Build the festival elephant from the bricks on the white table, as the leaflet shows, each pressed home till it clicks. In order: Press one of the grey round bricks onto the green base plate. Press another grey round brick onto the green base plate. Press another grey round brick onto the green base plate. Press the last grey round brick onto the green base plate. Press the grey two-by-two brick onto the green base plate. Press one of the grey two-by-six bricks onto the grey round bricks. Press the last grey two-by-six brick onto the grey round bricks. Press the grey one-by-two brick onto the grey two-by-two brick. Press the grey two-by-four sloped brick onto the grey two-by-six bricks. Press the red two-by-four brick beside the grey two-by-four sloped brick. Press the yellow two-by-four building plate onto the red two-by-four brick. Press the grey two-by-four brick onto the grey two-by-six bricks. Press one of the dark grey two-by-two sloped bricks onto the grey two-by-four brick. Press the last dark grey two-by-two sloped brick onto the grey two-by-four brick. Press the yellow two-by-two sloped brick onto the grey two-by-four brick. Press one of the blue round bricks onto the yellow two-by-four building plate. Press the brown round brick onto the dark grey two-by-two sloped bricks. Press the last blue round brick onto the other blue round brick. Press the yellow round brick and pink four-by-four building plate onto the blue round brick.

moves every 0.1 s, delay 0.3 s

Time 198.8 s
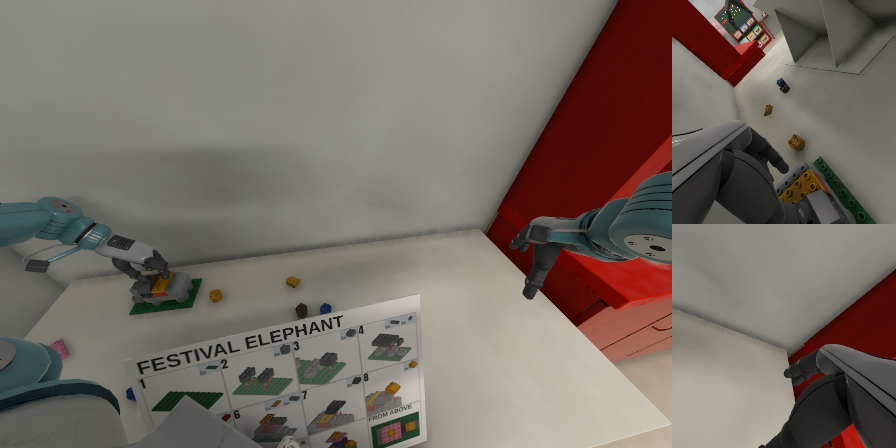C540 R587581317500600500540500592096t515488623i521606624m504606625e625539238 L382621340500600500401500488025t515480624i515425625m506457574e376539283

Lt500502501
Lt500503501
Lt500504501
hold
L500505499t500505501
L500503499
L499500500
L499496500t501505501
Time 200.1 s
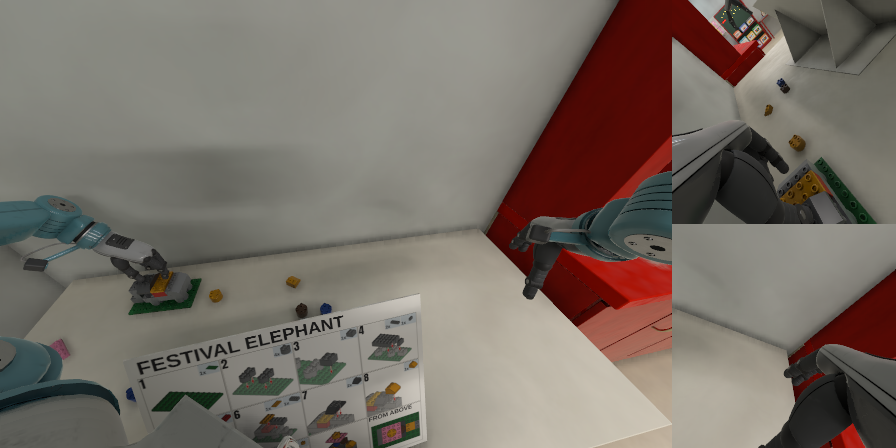C540 R587581317500600500540500592096t515488623i521606624m504606625e625539238 L382618340500600500401500488029t516485625i515425625m506457574e376538281

L500487500
L500491500t500499500
hold
hold
L500500500
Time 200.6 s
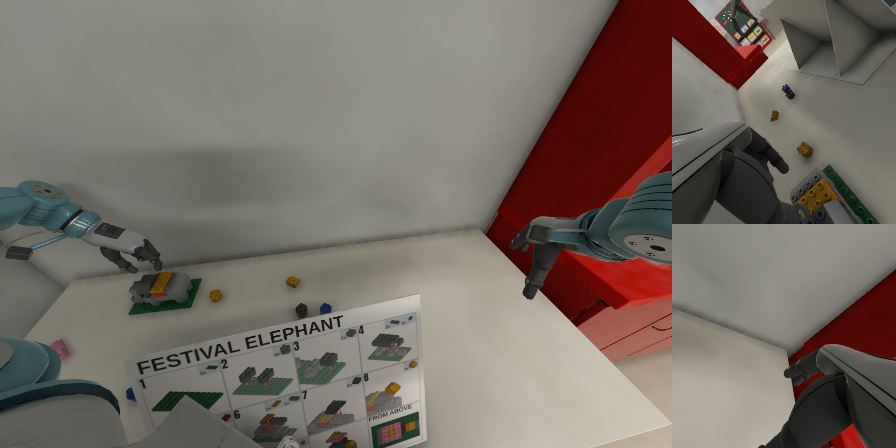C540 R587581317500600500540500592096t515488623i521606624m504606625e625539238 L382611340500600500401500488026t515482624i515425625m506457574e375535279

hold
Lt500501500i500499500m500500501
Lt500507501i501491501m500499509
Lt500518502i503481502m499486535
Lt500526500i505476500m499463547
Lt500523497i505482498m499443537
Li506489497m501457515
Lm502474501
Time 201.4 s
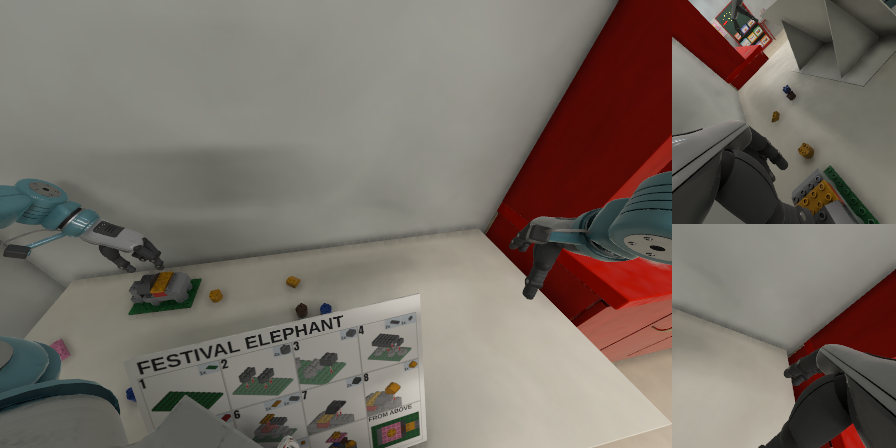C540 R587581317500600500540500592096t515488623i521606624m504606625e625539238 L382610340500600500401500488049t515494626i517409627m505451600e375535279

Lm501488499
hold
Lm500497500
L501501500t500493501i500501500m500504500
L507504501501502500500t500487501i500506500m500510500
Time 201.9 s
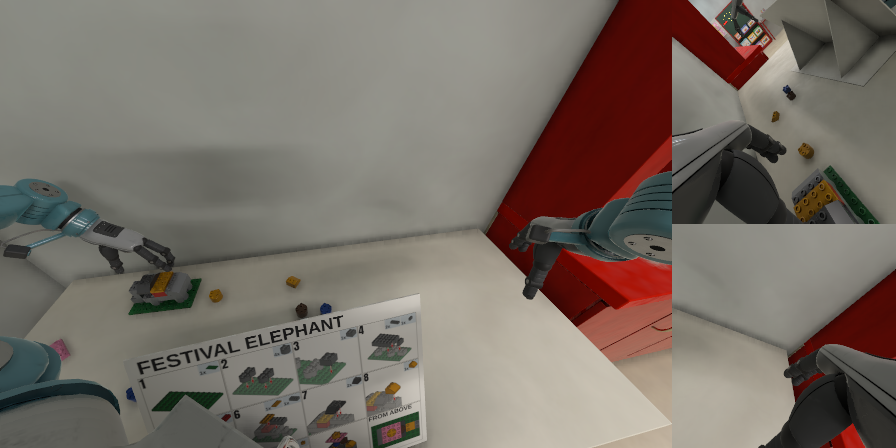C540 R587581317500600500540500592096t515488623i521606624m504606625e625539238 L382610340500600500401500488096t515512623i523398625m506394625e375535279

L515508503501504500500t500485501i500509500m500512500
L525514504501505500500t500487500m500512500
L533520505501507500500t500487500i501508499m500512500
L540525505502509500500t500487500i501509499m500512500
L546526506502510500500t500494500i500510500m500512500
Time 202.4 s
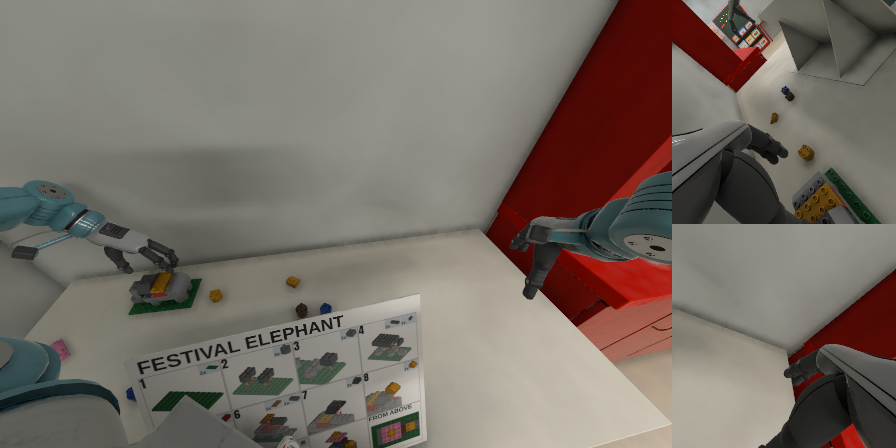C540 R587581317500600500540500592096t515488623i521606624m504606625e625539238 L387613341500600501400500492077t515498624i523407626m506405625e375536280

L551523505502511500500t500496500i500510500m500505500
L554519504503511499500t500497500i500505500m500505500
L555513503503511499500i500504500
L556507503502511499500t501494499i500503499m500504499
L557502505502510499500t500499500i500502500m500501500
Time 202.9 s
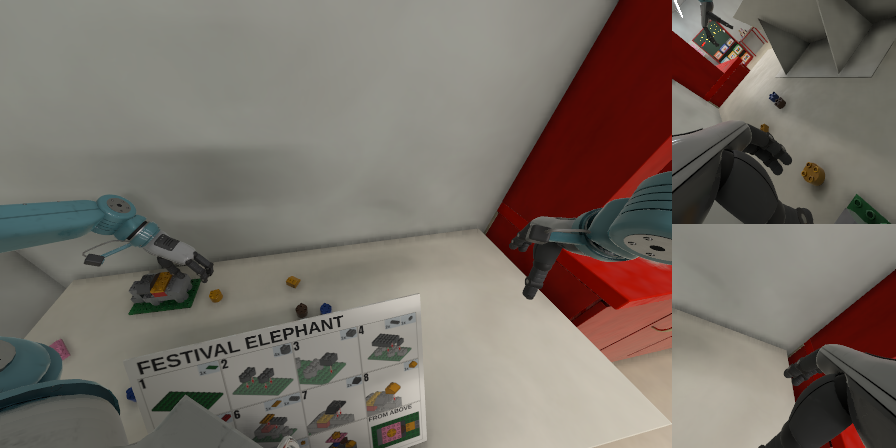C540 R587581317500600500540500592096t515488623i521606624m504606625e625539238 L411626344500600504400500510050t515485624i524421626m506420625e379544288

L557500506503510499500t500495500i500503500m500503500
L556499508503509499500t500502500i500500501m500500501
L555501510502508499500t500502500i500499500e523516525
L550503512502508499500
L543505512502507500500
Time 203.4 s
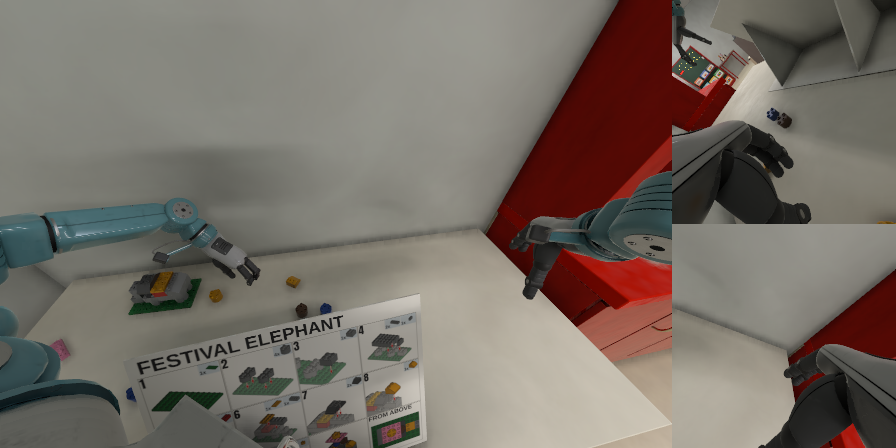C540 R587581317500600500540500592096t515488623i521606624m504606625e625539238 L442628346503600508404500529040t515480624i524425625m506425625e386553299

L534506509501505500500
L526507507501504499500
L518508505501503499500
L510508503
L504505501
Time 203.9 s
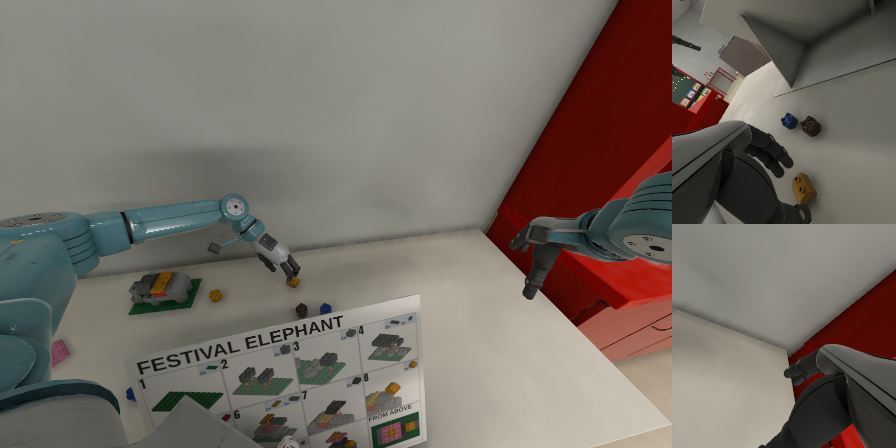C540 R587581317500600500540500592096t515488623i521606624m504606625e625539238 L465631352505599510409500541044t515482624i524424625m506424626e399561310

hold
hold
L499506500
L498512500
L499516500
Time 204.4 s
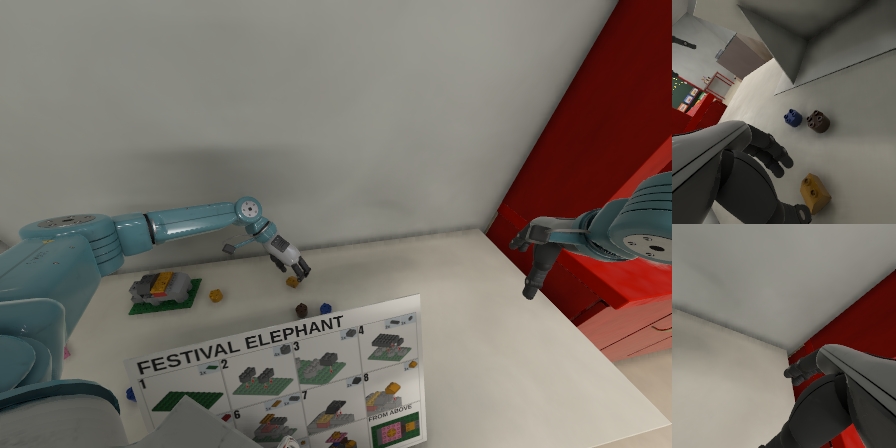C540 R587581317500600500540500592096t515488623i521606624m504606625e625539238 L469633353505599511409500542044t515482624i524424625m506424626e402563311

L500516500
L500514500
L500511500
L500506500
hold
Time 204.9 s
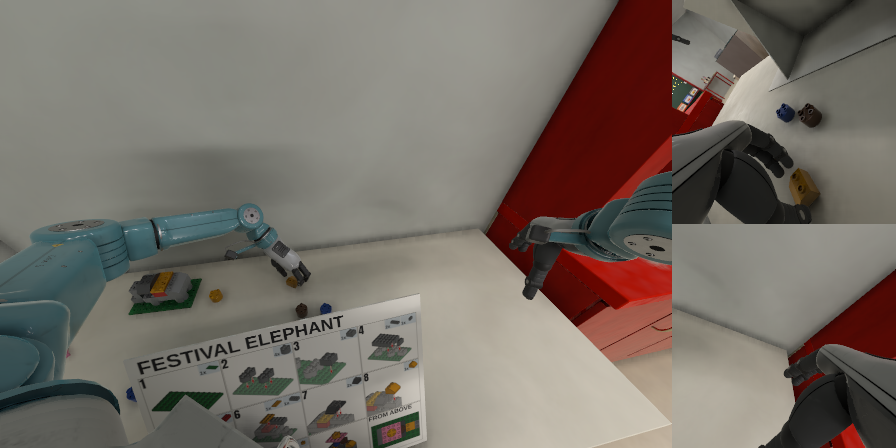C540 R587581317500600500540500592096t515488623i521606624m504606625e625539238 L469641353505599511409500542044t515483624i524424625m506424626e404566311

hold
Lt500495500i500505500m500506499
Lt500489500i500511500m500512499
Lt500489500i500512500m500512500
Lt500498500i500501500m500501500
Lt501486496i499504498m500505497
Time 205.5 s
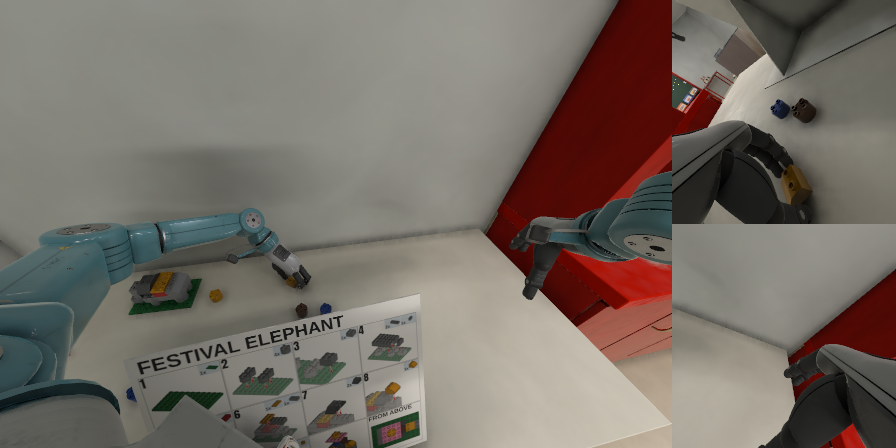C540 R587581317500600500540500592096t515488623i521606624m504606625e625539238 L469642353506599511409500542038t515480624i524426625m506428625e404567311

Lt503473491i498510497m500511495
Lt503469488i498515496m500515494
Lm499515494
Lt503469488i498517495m499518493
hold
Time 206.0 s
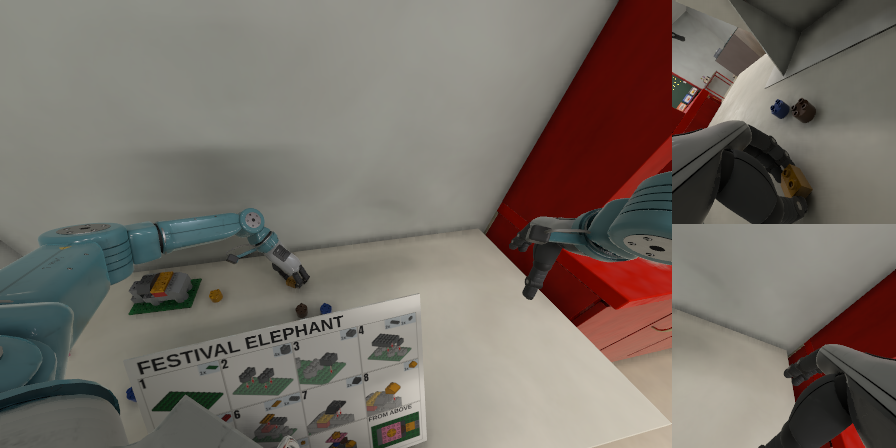C540 R587581317500600500540500592096t515488623i521606624m504606625e625539238 L469642353505599511409500542026t516473624i524431625m506432625e404567311

hold
hold
L498492500501499501500
L493483500501496501500
L484476498500490500500
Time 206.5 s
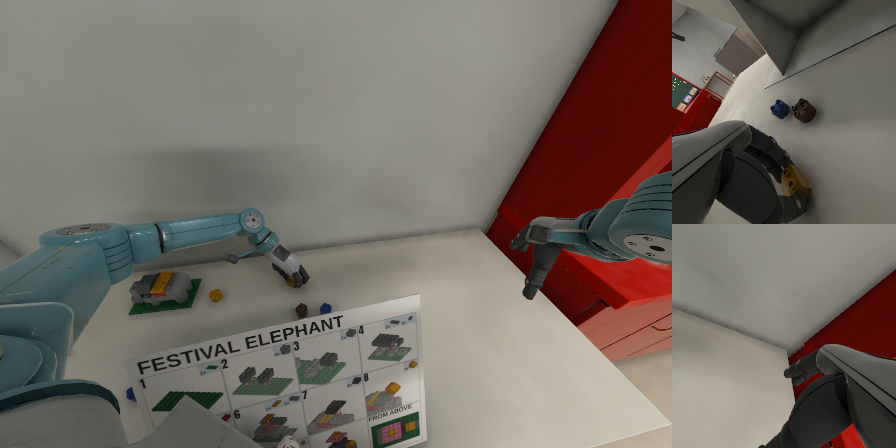C540 R587581317500600500540500592096t515488623i521606624m504606625e625539238 L469642353506599511409500542025t516473624i524432625m506433625e404567311

L474472496500484499500
L463470495500477500500
L455470494500472500500
L451474493500470499500
L449478493500469499500
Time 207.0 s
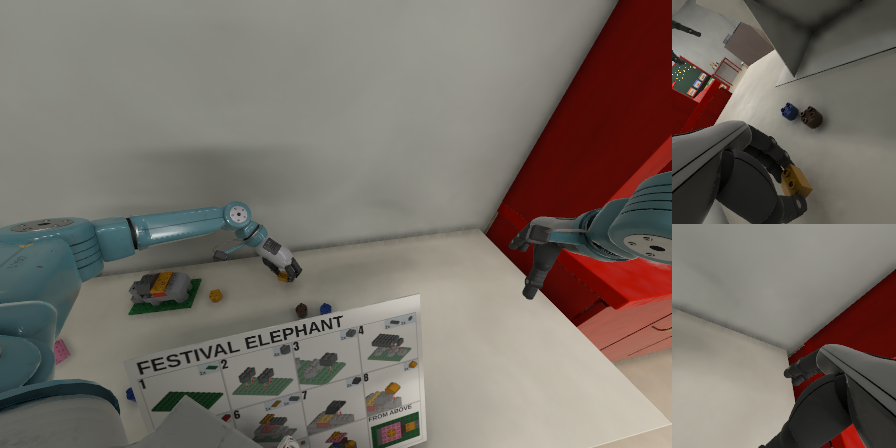C540 R587581317500600500540500592096t515488623i521606624m504606625e625539238 L460631352503599513403499525025t516473624i524432625m506433625e391557303

L449483493499469500500
L449487494499469500500e483469464
L449491494500469500500e487473465
L449494494500469500500t502469488i498515495m499516493
L448496493500469500500
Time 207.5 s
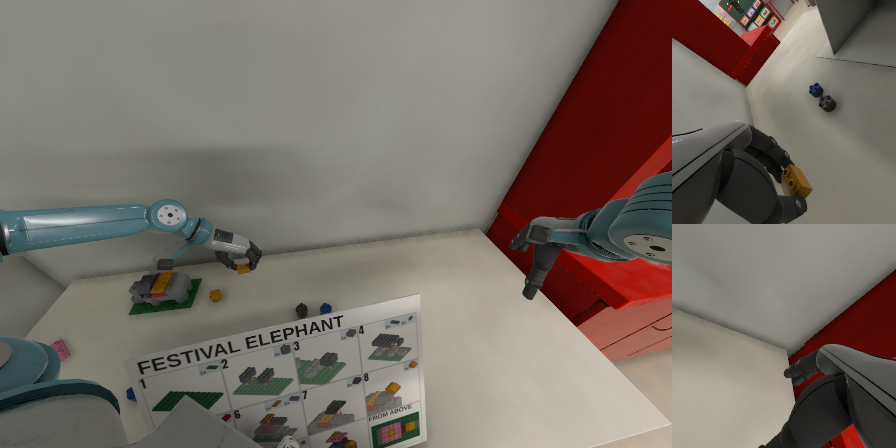C540 R587581317500600500540500592096t515488623i521606624m504606625e625539238 L433619348495599512405499468025t516473624i524432625m506433625e376538282

L448498493500468500500
L449499494500468500500
L449499494500469500500e501484485
L449499494500469500500
L449500494500469500500
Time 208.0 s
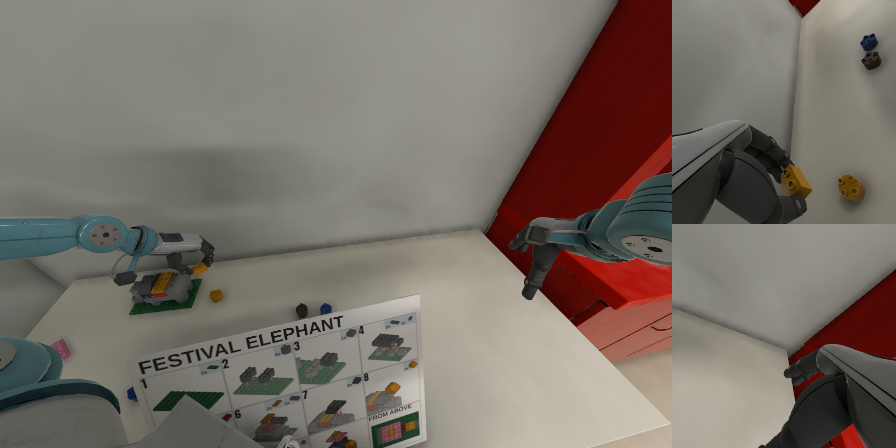C540 R587582317500600500540500592096t515488623i521606624m504606625e625539238 L405617345490599508440500420025t515473624i523432625m506433625e374524270

L453501495500471500500
L458501496501474500500
L466502497500479500500
L473504497500483500500
L482506498500489501500
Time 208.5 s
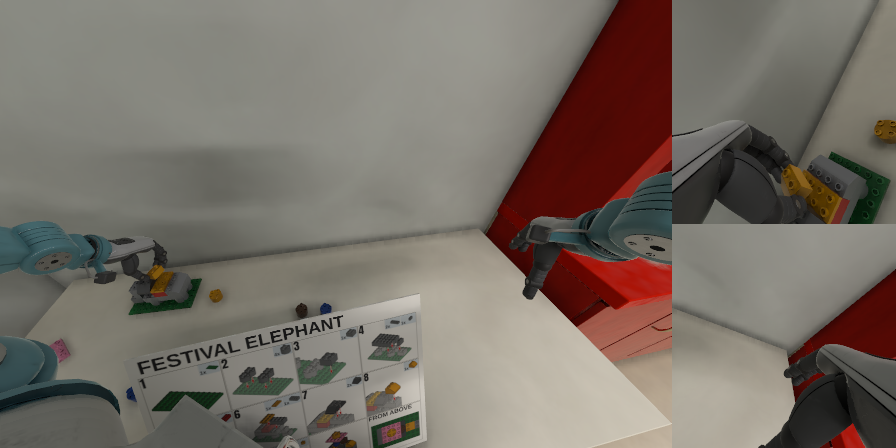C540 R587581317500600500540500592096t515488623i521606624m504606625e625539238 L378616341488599501490500400025t515473624i523432625m506433625e372526259

L489506499500494501500
L495504500500497500500
hold
hold
hold
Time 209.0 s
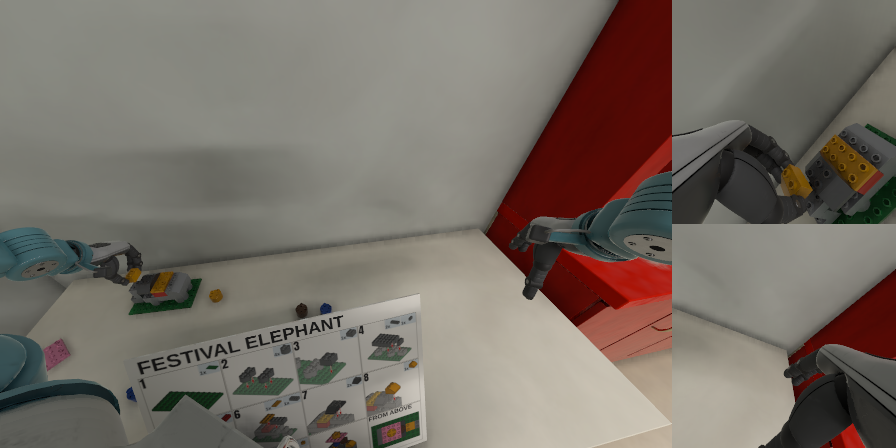C540 R587581317500600500540500592096t515488623i521606624m504606625e625539238 L367619340488599499514500401025t515473624i523432625m506433625e371529258

L500502499500502500500
L499504499500504500500
L499508499
L500510500
L500509500
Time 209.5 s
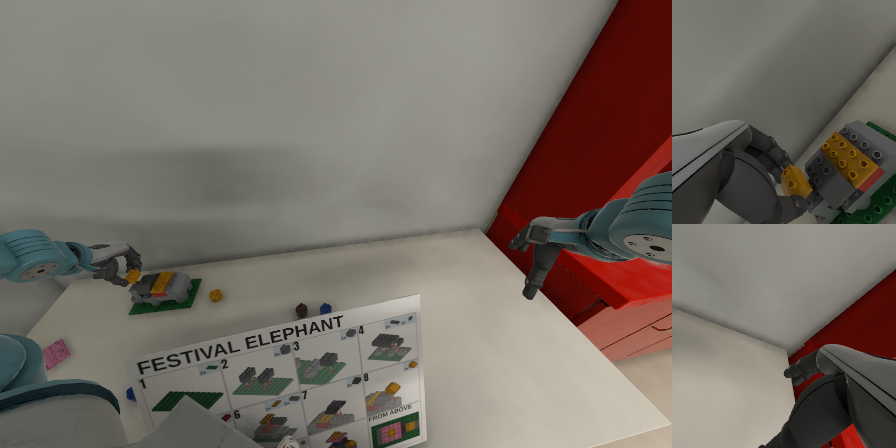C540 R587581317500600500540500592096t515488623i521606624m504606625e625539238 L367620340488599499511500401025t515473624i523432625m506433625e371529258

L500507500
L501506500
L502504501
L502503500
L501502500
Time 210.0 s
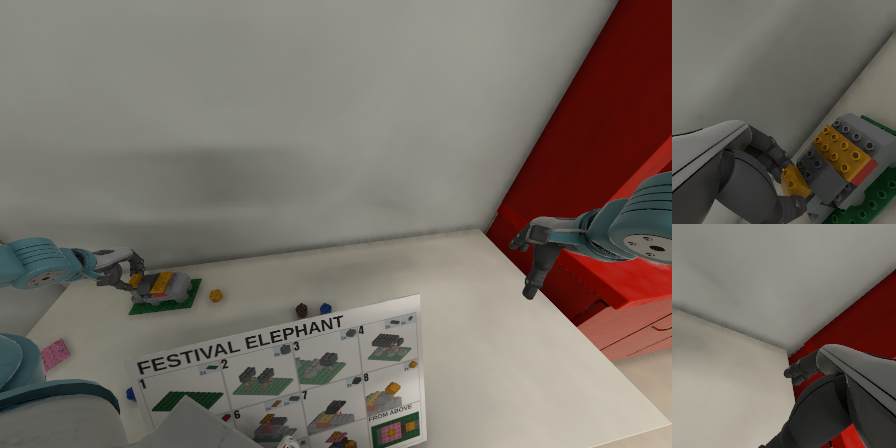C540 R587581317500600500540500592096t515488623i521606624m504606625e625539238 L367625340488599499511500401025t515473624i523432625m506433625e371531260

L500502499
L500502499
L500501500
L500501502
L500501501
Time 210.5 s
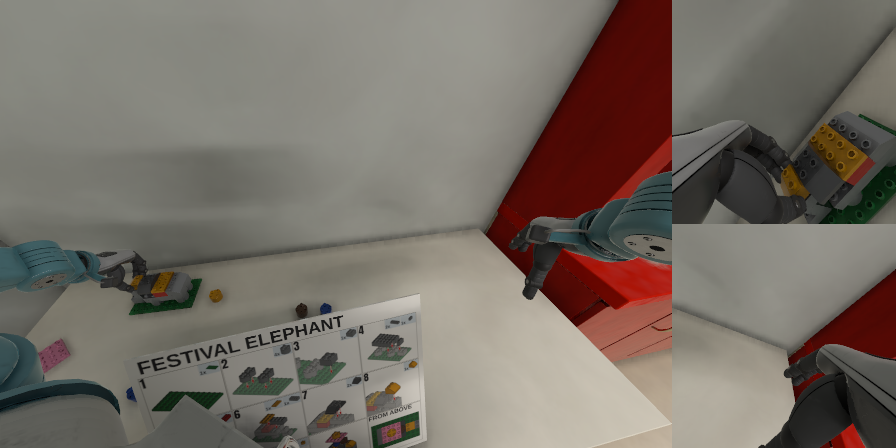C540 R587581317500600500540500592096t515488623i521606624m504606625e625539238 L367625340488599499511501401025t515473624i523432625m506433625e371532260

L500502500
L500504499
L500506499
L500509499
L500510499499500500500
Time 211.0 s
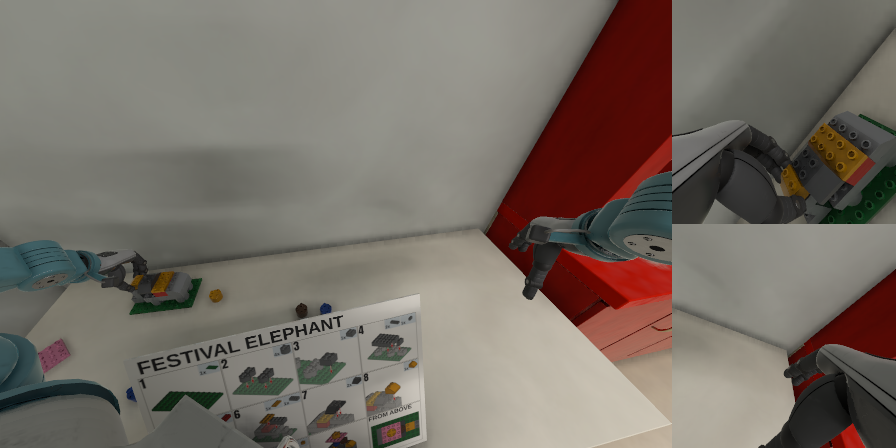C540 R587581317500600500540500592096t515488623i521606624m504606625e625539238 L367626340488599499511501401025t515473624i523432625m506433625e371533260

L500508499
hold
hold
L500505499t501483495i500508498m500509497
L500503499t500499500i500500501m500501500
L500501500t500501500i500499500m500499500
